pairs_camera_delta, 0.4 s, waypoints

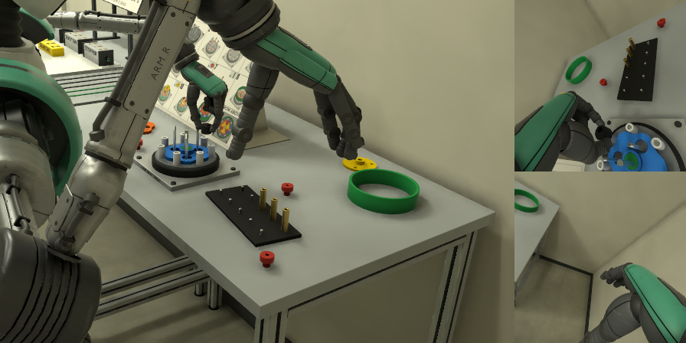R 33 -28 686, -7 91 41, 94 -8 32, 96, tips 15 -12 123, 21 106 124, 4 106 125, -13 107 122, -28 104 102. L -113 -102 1428, -6 90 42, -93 -20 30, 9, tips 15 -31 124, 16 -64 125, 6 -45 63, -10 -42 56, -22 -42 51. Base. Camera 1469, 7 -91 -41

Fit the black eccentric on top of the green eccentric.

R: position x=+0 y=+0 z=+0 | L: position x=-45 y=-20 z=+8 rotation rx=-2.2 ry=+23.9 rz=+11.2 grip=-9 thumb thumb_x=+1 thumb_y=-14 thumb_z=-4 index index_x=+2 index_y=+14 index_z=-4 middle middle_x=+0 middle_y=+0 middle_z=+1 ring ring_x=+0 ring_y=+1 ring_z=+1 little little_x=+0 little_y=+0 little_z=+0 | base forward=+0 left=+0 turn_left=+0.0
